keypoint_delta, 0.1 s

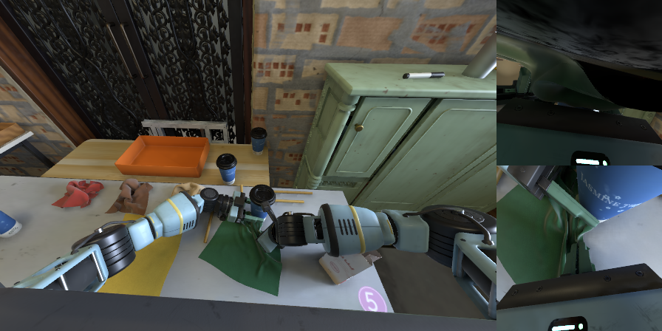R 56 605 247, -27 91 31, 73 -2 68, 2. L 48 590 331, 96 27 -9, 9 2 100, 60. Base. Head 3 45. Camera 629, 0 71 71, 100 0 0

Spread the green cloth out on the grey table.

R503500511502501497495502492 L499500506498501503504504514 B500500500
